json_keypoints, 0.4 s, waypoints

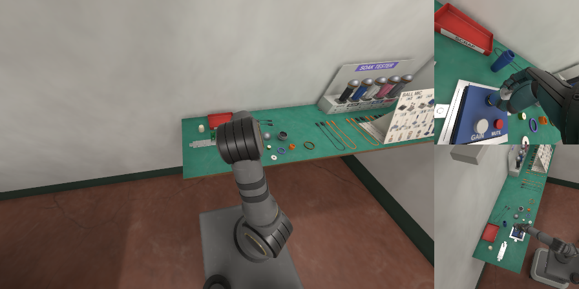R 514 -113 869, 0 2 -100, 84 -54 -1, 20, tips 13 21 104, 20 54 105, 5 53 105. Base. Camera 14 145 1470, 62 -12 -78, -18 -98 0
{"arm": {"points": [514.1, -114.8, 989.3, 497.3, -101.9, 869.5, 531.1, -123.6, 869.1], "thumb": [13.1, 20.8, 103.8], "index": [19.8, 53.6, 105.1], "middle": [4.6, 53.5, 104.9]}, "base": [0.0, 0.0, 0.000]}

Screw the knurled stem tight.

{"arm": {"points": [515.2, -113.6, 989.3, 509.4, -101.0, 869.4, 520.1, -124.0, 869.1], "thumb": [14.1, 31.6, 101.3], "index": [19.1, 47.8, 103.9], "middle": [5.3, 47.3, 102.4]}}
